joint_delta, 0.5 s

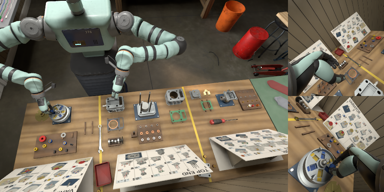R joints 53 84 -76 137 45 -72 107, 385 -264 95, 0 0 -100, 100 2 0, 3, tips 12 27 104, 13 49 106, 6 38 53. L joints 65 72 -44 137 92 -87 102, 406 134 279, -5 -26 -97, -98 17 0, 30, tips 13 -18 105, 18 -61 105, 4 -60 105. Torso joints 277. Base. Camera 775 202 965, -43 10 -89, 14 99 5

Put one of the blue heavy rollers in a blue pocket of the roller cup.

R474480496483458501516497t501514496i502487495m500499501 L500500500500500500500501t500500500i500500500m500499500 B500500500
